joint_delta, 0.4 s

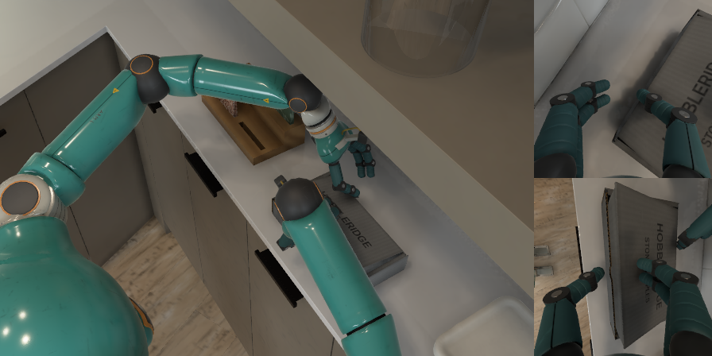R joints 107 48 -50 110 78 -91 81, 516 0 81, 35 30 -89, 93 -1 36, 47, tips 0 -35 145, 12 27 146, -12 31 146. L joints 123 55 -83 78 -76 58 -103, 674 54 68, 35 -42 -84, -86 -50 -11, 36, tips 0 28 145, 12 -26 147, -12 -26 147. Torso joints 385. Base. Camera 91 -538 1002, 35 56 -75, 85 -53 0

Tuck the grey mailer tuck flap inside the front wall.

R488493503491533493505501t500500500i500502500m500498499 L499500498504499501498511t500510501i500500500m500500500 B500500500
